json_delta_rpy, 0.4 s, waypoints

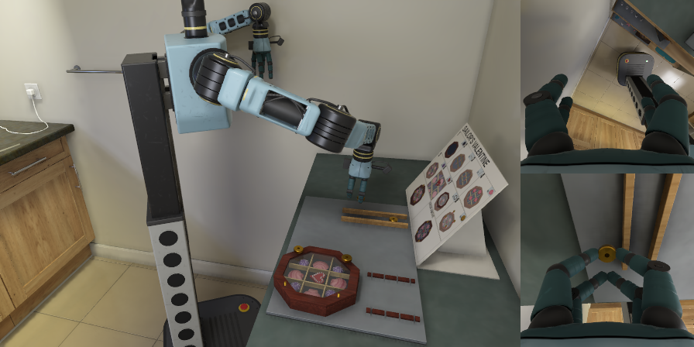R 496 -137 57, -7 5 -100, -55 -83 0, 19, tips 19 -18 130, 19 18 130, -19 7 128, -19 -7 128. L 322 361 375, 0 0 -100, 0 -100 0, 106, tips 19 61 131, 19 -61 131, -19 -61 131, -19 61 131. Base. Camera -32 -1072 662, 20 87 -44, 97 -24 -4

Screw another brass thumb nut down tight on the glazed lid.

{"right": {"position": {"x": -76.0, "y": -115.0, "z": 23.7}, "rotation": {"roll": 0.0, "pitch": 0.5, "yaw": 28.1}, "grip": 0.04, "thumb": {"thumb_x": 0.0, "thumb_y": 7.6, "thumb_z": -2.3}, "index": {"index_x": 0.0, "index_y": -12.1, "index_z": -4.0}, "middle": {"middle_x": 0.0, "middle_y": -2.4, "middle_z": -0.9}, "ring": {"ring_x": 0.0, "ring_y": 2.5, "ring_z": -0.9}}, "left": {"position": {"x": -0.5, "y": -1.2, "z": 0.6}, "rotation": {"roll": 0.1, "pitch": -0.1, "yaw": 0.0}, "thumb": {"thumb_x": 0.1, "thumb_y": -0.1, "thumb_z": 0.0}, "index": {"index_x": 0.0, "index_y": -0.1, "index_z": 0.0}, "middle": {"middle_x": 0.0, "middle_y": -0.2, "middle_z": 0.0}, "ring": {"ring_x": 0.0, "ring_y": -0.4, "ring_z": -0.2}}, "base": {"forward": 0.0, "left": -0.1, "turn_left": 0.0}}
